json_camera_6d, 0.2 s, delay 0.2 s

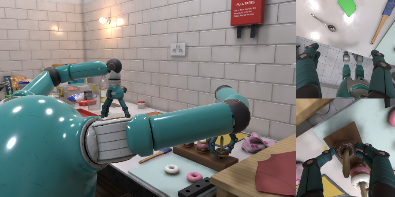R 299 212 1041, 1 98 20, -96 7 -26, 48, tips 0 -33 145, 12 32 146, -12 32 146. L -150 86 1200, 2 98 19, 82 9 -56, 126, tips 0 75 145, 12 -74 147, -12 -74 147. Base. Camera 1246, -2 -98 -19
{"right": {"position": [0.299, 0.212, 1.041], "rotation": [0.267, 0.191, -0.945, -0.964, 0.067, -0.259], "gripper": 0.048, "thumb": [0.000, -0.033, 0.145], "index": [0.012, 0.032, 0.146], "middle": [-0.012, 0.032, 0.146]}, "left": {"position": [-0.150, 0.086, 1.200], "rotation": [0.568, -0.163, 0.807, 0.823, 0.092, -0.560], "gripper": 0.126, "thumb": [0.000, 0.075, 0.145], "index": [0.012, -0.074, 0.147], "middle": [-0.012, -0.074, 0.147]}, "base": [0.000, 0.000, 0.000]}

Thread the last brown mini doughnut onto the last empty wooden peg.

{"right": {"position": [0.299, 0.222, 1.042], "rotation": [0.267, 0.191, -0.945, -0.964, 0.067, -0.259], "gripper": 0.033, "thumb": [0.000, -0.030, 0.145], "index": [0.012, 0.029, 0.146], "middle": [-0.012, 0.031, 0.146]}, "left": {"position": [-0.150, 0.086, 1.200], "rotation": [0.568, -0.163, 0.807, 0.823, 0.092, -0.560], "gripper": 0.126, "thumb": [0.000, 0.075, 0.145], "index": [0.012, -0.074, 0.147], "middle": [-0.012, -0.074, 0.147]}, "base": [0.000, 0.000, 0.000]}
